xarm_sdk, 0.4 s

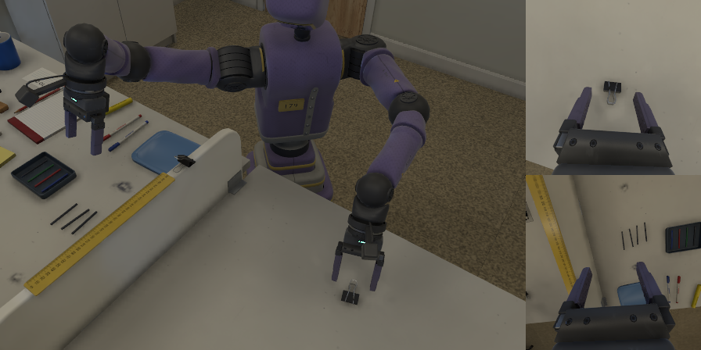R 344 -465 263, 23 -26 -94, -74 -67 0, 66. L 582 7 53, 49 -24 -84, -44 -90 -1, 62. Camera 1022 -233 819, -69 10 -72, 15 99 0
right.set_servo_cartesian([343.7, -464.7, 263.0, 180.0, -20.1, -48.0])
right.set_gripper_position(825)
left.set_servo_cartesian([581.7, 7.1, 52.6, -179.6, -33.0, -26.3])
left.set_gripper_position(770)

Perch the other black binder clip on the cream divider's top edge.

right.set_servo_cartesian([343.8, -464.9, 262.8, 180.0, -20.1, -48.0])
left.set_servo_cartesian([592.2, 2.2, 25.0, -180.0, -32.8, -26.0])
left.set_gripper_position(597)
